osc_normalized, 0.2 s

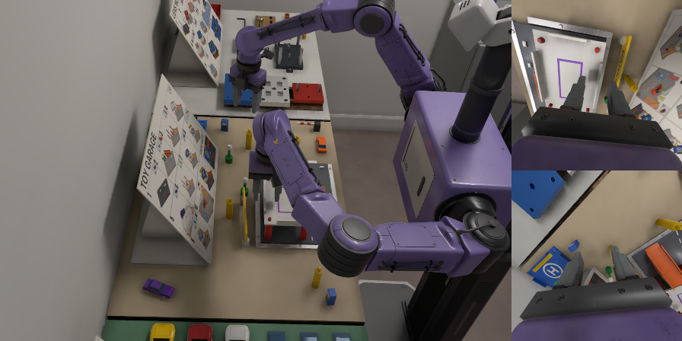R 540 -340 122, 0 1 -100, -88 48 0, 52. L 480 7 109, -1 0 -100, 100 0 -1, 41. Base. Camera 549 908 1058, -3 -72 -69, -100 -1 6

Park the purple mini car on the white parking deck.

[0.000, 0.000, 0.000, 0.000, 0.000, 0.000, -0.11, -0.049, 0.296, 0.036, 0.036, -0.011, -0.289, 0.04, 0.000, 0.000, 0.000]
